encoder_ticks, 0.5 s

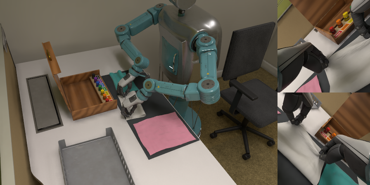R joints 86 -2 -97 92 -145 87 -81, 496 96 25, 2 3 -100, 100 0 2, 0, tips 14 42 123, 21 53 125, 4 54 124. L joints 87 62 -96 116 39 -53 66, 537 249 25, 2 -3 -100, -99 12 -2, 0, tips 13 -40 121, 21 -47 124, 4 -55 123. Torso joints 198. Base. Camera 917 1073 955, -35 -67 -65, -90 42 5
3030,2029,940,3096,394,3042,1131,0,14,42,123,21,53,125,4,54,124,3035,2750,959,3368,2491,1443,2804,0,13,-40,121,21,-47,124,4,-55,123,198,0,0,2048

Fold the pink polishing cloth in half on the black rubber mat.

3030,2029,940,3096,394,3042,1131,30,15,24,124,21,70,125,4,70,125,3035,2750,959,3368,2490,1443,2804,28,15,-25,124,22,-69,125,4,-68,125,198,0,0,2048
